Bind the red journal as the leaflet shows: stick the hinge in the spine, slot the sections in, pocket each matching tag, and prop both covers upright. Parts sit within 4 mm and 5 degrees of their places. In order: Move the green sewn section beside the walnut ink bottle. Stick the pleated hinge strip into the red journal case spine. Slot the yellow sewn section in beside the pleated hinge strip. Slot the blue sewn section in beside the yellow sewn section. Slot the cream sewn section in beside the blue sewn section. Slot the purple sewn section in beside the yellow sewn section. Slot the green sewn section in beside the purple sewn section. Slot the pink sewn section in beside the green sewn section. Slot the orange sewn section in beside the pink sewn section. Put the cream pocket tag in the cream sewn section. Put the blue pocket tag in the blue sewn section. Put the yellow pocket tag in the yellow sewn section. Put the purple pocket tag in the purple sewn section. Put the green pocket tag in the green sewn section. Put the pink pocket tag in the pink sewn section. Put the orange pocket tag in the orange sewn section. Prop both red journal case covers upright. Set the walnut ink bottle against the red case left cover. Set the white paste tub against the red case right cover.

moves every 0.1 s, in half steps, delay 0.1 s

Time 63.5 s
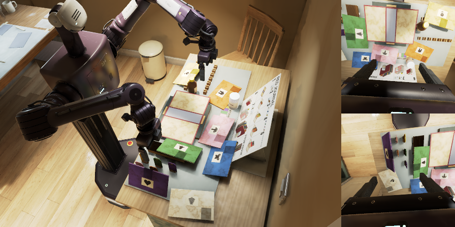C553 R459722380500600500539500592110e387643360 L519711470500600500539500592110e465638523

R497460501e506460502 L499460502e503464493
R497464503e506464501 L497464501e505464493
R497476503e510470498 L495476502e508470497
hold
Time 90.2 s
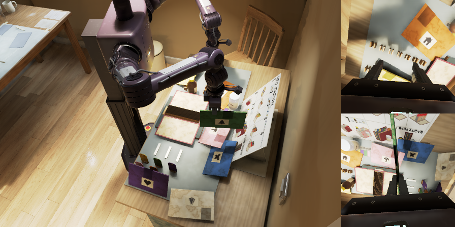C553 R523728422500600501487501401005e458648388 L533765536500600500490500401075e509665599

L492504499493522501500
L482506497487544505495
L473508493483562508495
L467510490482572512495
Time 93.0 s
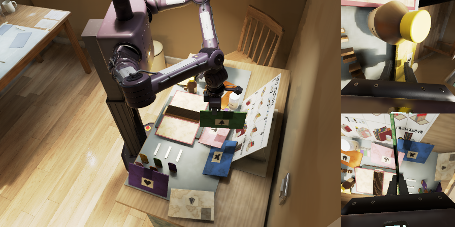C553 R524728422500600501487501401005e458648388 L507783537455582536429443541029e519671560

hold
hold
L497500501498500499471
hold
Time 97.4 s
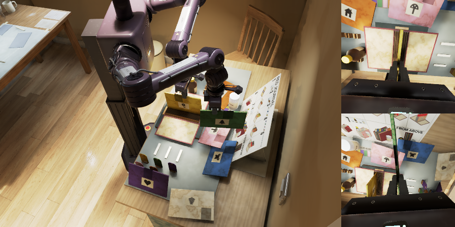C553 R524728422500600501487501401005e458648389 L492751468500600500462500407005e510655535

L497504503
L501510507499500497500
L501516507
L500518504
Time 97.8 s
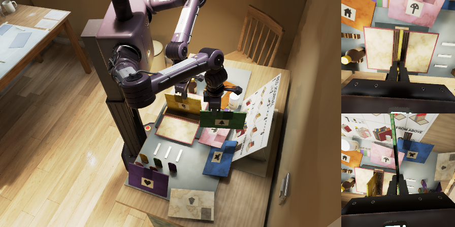C553 R523728422500600501486501401005e458648389 L492753468501600500462501407005e510656535

L499518502
L497518501
L497514503
L498510504
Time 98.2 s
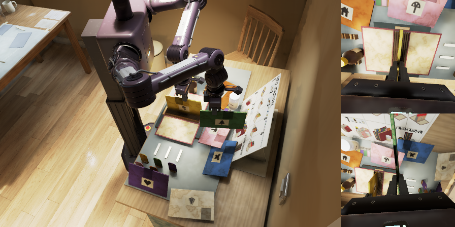C553 R524728422500600501487501401005e458648389 L492757468500600500462500407005e511658534

L498506504
hold
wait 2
L497502503500500500510
L497502503500500500509
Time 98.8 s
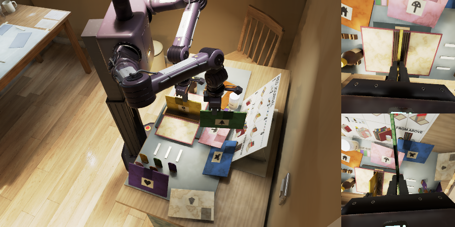C553 R524728422500600501487501401005e458648389 L493758468500600500462500407005e511659533

hold
hold
hold
hold
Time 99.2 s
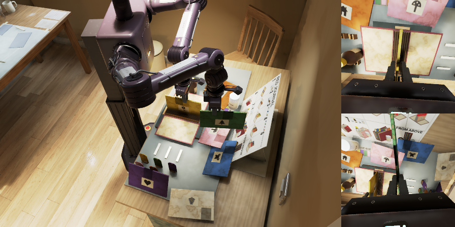C553 R524728422500600501487501401005e458648389 L492759468500600501462500407014e511659533

R497498512500494500500 L498490504
R498498525500482500500 L498476504
R497498551500462500500 L503468523
R498498580500440500500 L513466556
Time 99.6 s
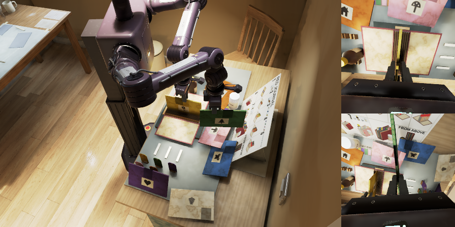C553 R523728424500600501493501400005e459647389 L492756468500600501462501407014e511658534

R498498601498426499500 L522472586
R497498612498418499500e548470549 L530478607
R497498614500416500500e548470556 L533484615e510480609
R495496611503416499500e549474558 L531486616e501480614
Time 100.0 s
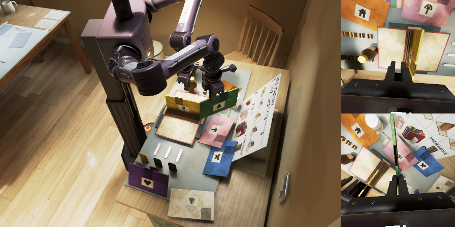C553 R523728445500600500546500411005e469642398 L497750485500600500462500407014e515653552

R494498609502414501500e550476565 L530484613e492486619
R497498608500414500500e551478574 L530484613e481492620
R498498610501416498500e547480579 L531484614e469494622
R497500612501416498500e542482584 L532484616e458498621
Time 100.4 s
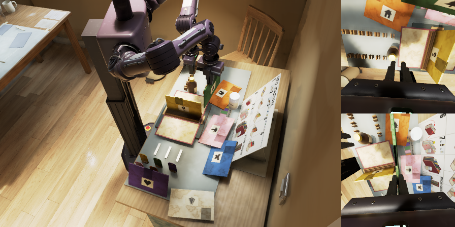C553 R523728469499600500591500458005e479636413 L505747511500600500462500407014e513650579

R496506609500416500500e538488588 L531486616e450504616
R496516609502416501500e536494594 L531486616e439512611
R497528603503420499500 L531484614e434520602
R497540599501420498500 L532484612e430524592
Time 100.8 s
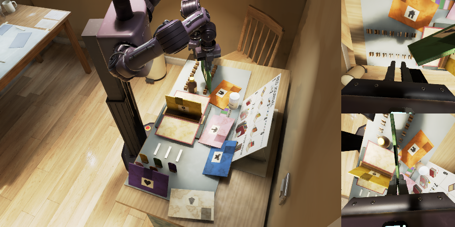C553 R523730494499600499597501523005e488632433 L512744537500600500462500407014e501651606

R497552597500422500500 L532484612e427526579
R497560597502424501500 L532484612e429532568
R496564590503428499500 L528486597e441528551
R497564577503436499500 L521488572e459514530
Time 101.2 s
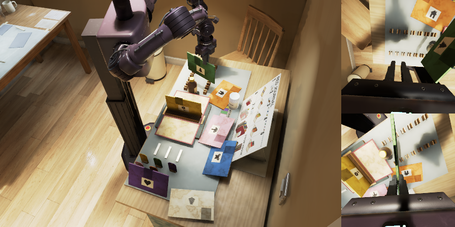C553 R522742517499600499567501574005e494636455 L520741562500600499462499407014e483658625

R497556551501456498500 L512492542e476502516
R500540520501480498500 L504494515
R500522500 L501496498501500498500
R499508493
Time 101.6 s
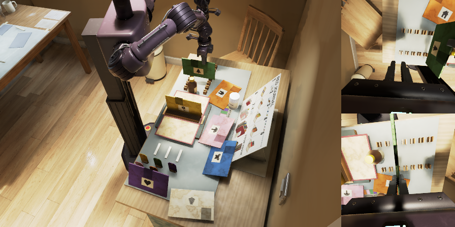C553 R522754530500600499537501593005e495643470 L523739574500600500462500407014e477659629

hold
hold
R497498501
hold
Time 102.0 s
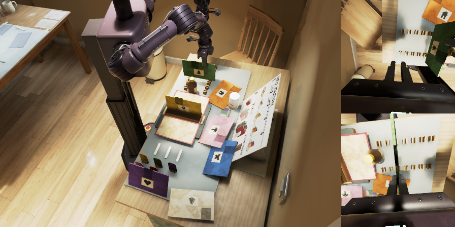C553 R522755529500600500538500593005e496643470 L523739573500600500462500407014e477660629

R497502497
R498506495 L497498497
R499508493
R498512495
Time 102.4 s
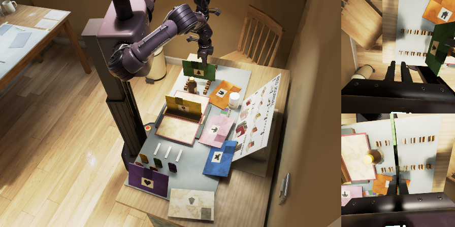C553 R522756529500600500538500593005e496644470 L523739573500600500462500407014e477660629

R497516497
R496520498
R498524499e516532498
R499524497e518534495
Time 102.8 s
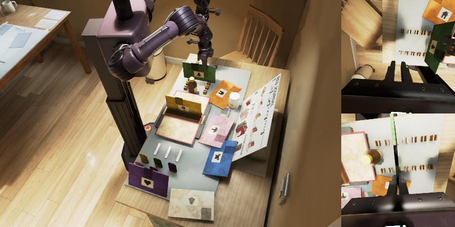C553 R522759529500600500538500593005e497646471 L523739573500600500462500407014e477660629

R499518497e509522500
R497510497
hold
hold
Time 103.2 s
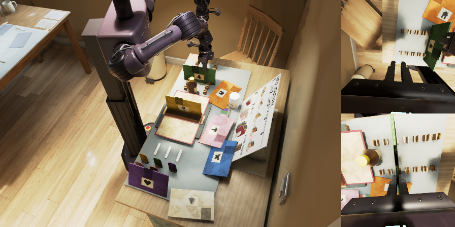C553 R523764528500600500538500593005e499651470 L523739573500600500462500407014e477660629

R498498499
R498498499
R496500498500500500521
hold
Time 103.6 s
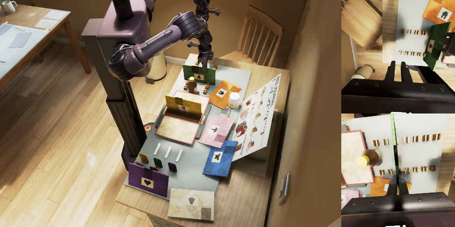C553 R522764529500600500538500593005e499651470 L523739573500600500462500407014e477660629

hold
hold
R499498497
hold
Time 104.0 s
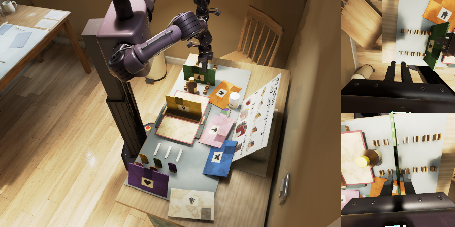C553 R522765529500600500538500593026e499651470 L523739573500600500462500407014e477660629

R497488497
R497472497
R498464480502518501540
R500464454503546499540
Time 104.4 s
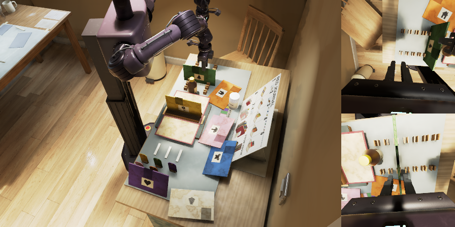C553 R522762528500600500538500593026e499649469 L523739573500600500462500407014e477660629

R504470430500570500540
R505476417499584502540
R505482413500590500540
R505484413500592500537
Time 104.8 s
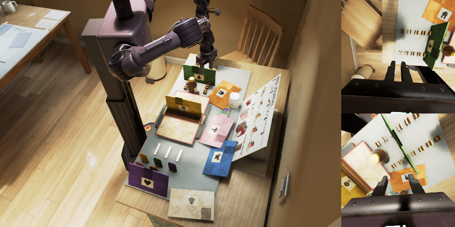C553 R524755512500600500582500557060e500647453 L523739573500600500462500407014e477660629

R504486415499592502500
R504490415499590502500
R503496412500590500500
R505498413498592499500
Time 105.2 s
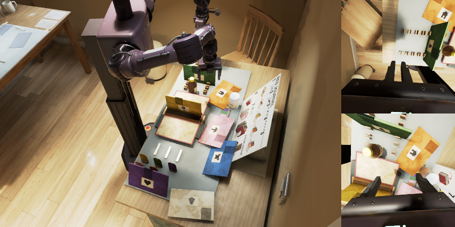C553 R526752494500600501599500490090e499650434 L523739573500600499462500407014e476660629

R505500413500590500500e478512436
R505502413500590500500
R505510413500590500500
R504522415499592502500
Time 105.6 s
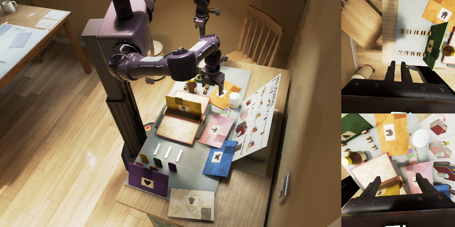C553 R527753474500600501569500428090e493653417 L523739573500600500462500407014e476660629

R506538415500590500500
R505554413500590500500
R505566413500590500500e478544460
R505574413500590500500
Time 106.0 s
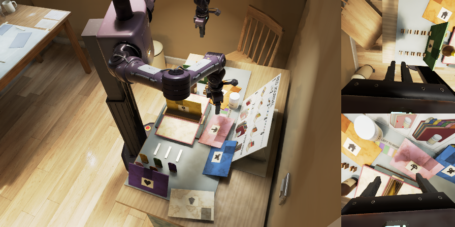C553 R529763455500600501505501400090e487662404 L523739573500600500462500407014e476660629

R505568424500580500500
R501552442498562499500
R501532463498540499500
hold
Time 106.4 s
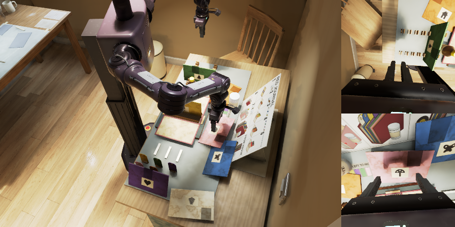C553 R530777440500600500452500412090e482671397 L523739573500600500462500407014e476660629

R498500499
hold
R497498501500500500500
hold
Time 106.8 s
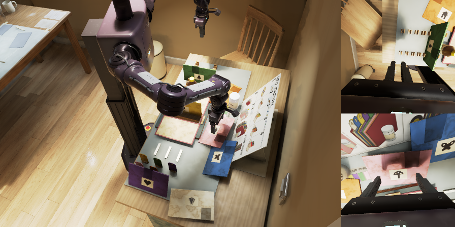C553 R530777439500600500449500414090e481672396 L523739573500600500462500407014e476660629

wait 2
R498508499
R497518501
R496530500
R496538500498498499500
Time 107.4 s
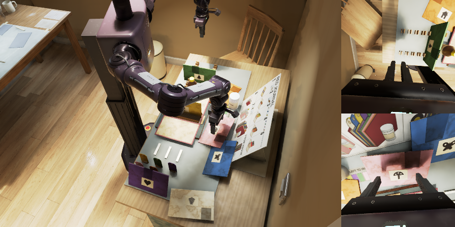C553 R530779440500600500449500414090e482673396 L523739573500600500462500407014e476660629

R496538498
R498530499
R496520498
R497510501
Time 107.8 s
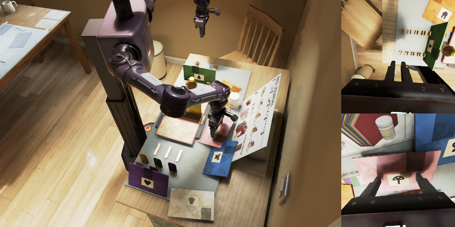C553 R530788439500600499450499413090e484677398 L523739573500600500462500407014e476660629

R500508511501496498500e510502511
R502508520500492500500e519500517
R505506528502490501500e522500525
R507504534502490501500e522504525
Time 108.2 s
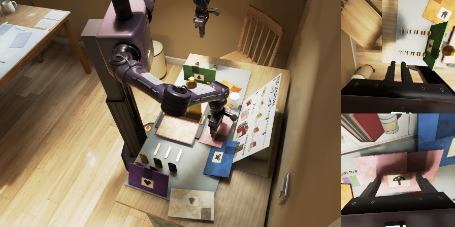C553 R530789442501600499453500412090e486677400 L523739573501600500462500407014e476660629

R505514535500488500500
R503524534500488500500
R505516528500490500500
R504514521502492501500
